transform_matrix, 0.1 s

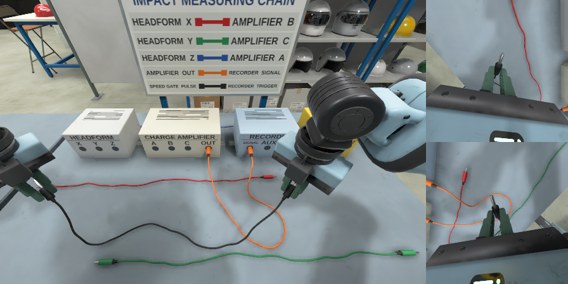R 414 -169 137, 1 0 -100, -75 -66 -1, 14. L 409 366 134, 0 0 -100, 80 -60 0, 14. Base. Head 0 44. Camera 212 0 469, 73 0 -69, 0 -100 0
right matrix: 0.663 -0.749 0.009 0.414 -0.749 -0.663 0.002 -0.169 0.005 -0.008 -1.000 0.137; gripper: 0.014
left matrix: 0.597 0.802 0.000 0.409 0.802 -0.597 0.004 0.366 0.003 -0.002 -1.000 0.134; gripper: 0.014
base: 0.000 0.000 0.000
head: 0.000 0.759

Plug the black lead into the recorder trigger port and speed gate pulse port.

right matrix: 0.662 -0.749 0.009 0.414 -0.749 -0.662 0.002 -0.170 0.004 -0.008 -1.000 0.136; gripper: 0.000
left matrix: 0.597 0.803 -0.001 0.409 0.803 -0.597 0.004 0.366 0.003 -0.003 -1.000 0.133; gripper: 0.000
base: 0.002 -0.008 0.000
